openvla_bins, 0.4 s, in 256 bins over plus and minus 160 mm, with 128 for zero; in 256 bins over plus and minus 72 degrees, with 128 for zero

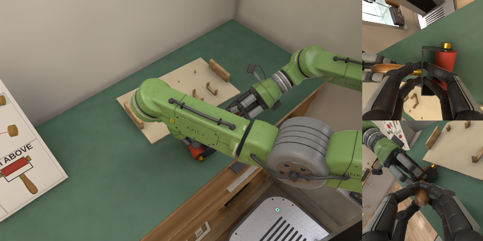R 139 -8 793, -79 57 21, 7 -26 96, 0, tips 19 -9 147, 18 0 145, -18 11 148, -18 4 142. L 65 36 801, 50 31 81, -77 58 26, 0, tips 18 5 146, 18 -7 145, -18 -7 146, -18 6 146. Base. Camera 712, 1 -60 -80

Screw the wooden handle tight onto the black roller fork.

128 128 128 128 128 128 33 128 99 140 128 165 147 128 166 149 128 91 146 128 128 128 128 128 128 0 128 128 128 128 128 128 128 128 128 128 128 128 128 128 128
